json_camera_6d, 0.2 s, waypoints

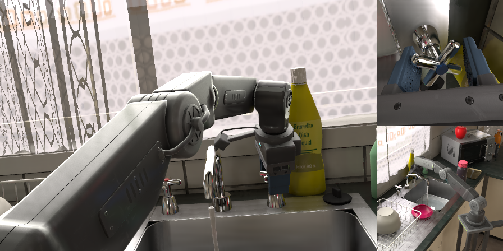R 172 106 829, 11 86 51, -9 -50 86, 55. Camera 1235, -12 -98 -18
{"arm": {"position": [0.172, 0.106, 0.829], "rotation": [-0.990, 0.141, -0.027, -0.095, -0.498, 0.862], "gripper": 0.055}}

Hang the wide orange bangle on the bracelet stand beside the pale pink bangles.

{"arm": {"position": [0.172, 0.107, 0.831], "rotation": [-0.989, 0.029, 0.147, 0.111, -0.517, 0.849], "gripper": 0.050}}
